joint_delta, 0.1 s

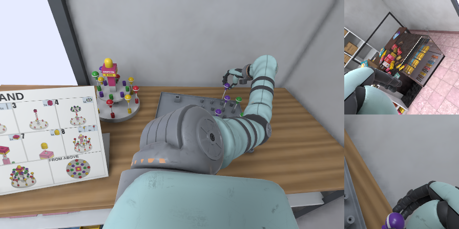R joints -43 36 103 60 97 -87 -20, -198 -785 127, 9 -15 -98, 51 -84 17, 21, tips 13 23 104, 20 57 105, 5 57 105. L joints 106 93 -55 112 135 -113 84, 414 292 456, 1 0 -100, -100 0 -1, 81, tips 13 10 103, 18 -89 104, 3 -90 105. Torso joints 282. Base. Head -85 44. Camera 41 -83 564, 1 -72 -69, -99 -9 8

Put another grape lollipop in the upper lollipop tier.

R485484483597538460574485t501510498i499494498m500495498 L500500500499500500500500 B500500500
